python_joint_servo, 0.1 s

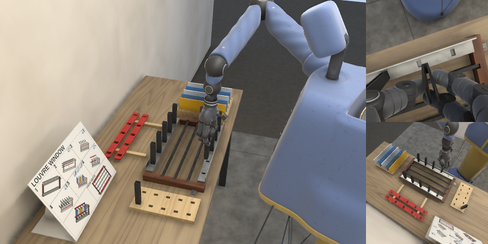R joints 109 28 -113 131 -64 4 99, 533 -46 174, -3 7 -100, -3 100 7, 0, tips 0 -12 175, 15 15 178, -15 5 176. Torso joints 729. Base. Camera -242 1155 1213, 51 -66 -55, -78 -62 3
arm.servo_j([1.901, 0.486, -1.976, 2.294, -1.125, 0.073, 1.734])
arm.gripper.move(0.000)
arm.move_thumb(0.000, -0.012, 0.175)
arm.move_index(0.015, 0.015, 0.178)
arm.move_middle(-0.015, 0.005, 0.176)
torso.move(0.729)
base.move(0.000, 0.000, 0.000)

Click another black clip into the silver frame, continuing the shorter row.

arm.servo_j([1.896, 0.506, -1.991, 2.295, -1.125, 0.068, 1.712])
arm.move_thumb(0.000, 0.016, 0.159)
arm.move_index(0.015, -0.014, 0.164)
arm.move_middle(-0.015, -0.009, 0.169)
